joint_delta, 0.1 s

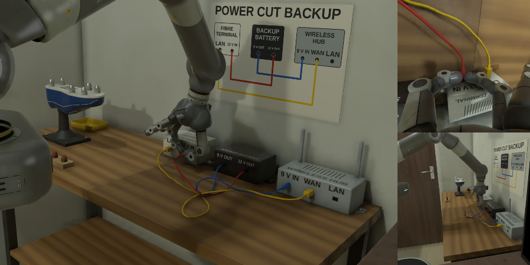R joints -17 57 15 77 -9 51 -100, 628 366 31, -7 27 -96, -30 91 28, 2, tips 0 -15 159, 30 126 156, 0 11 161, -30 126 156. Torso joints 731. Base. Camera 32 -680 437, 51 82 -27, 86 -52 3

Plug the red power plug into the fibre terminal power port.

R500498500503501498501502t500498500i500500500m500501500r500500500 B500500500
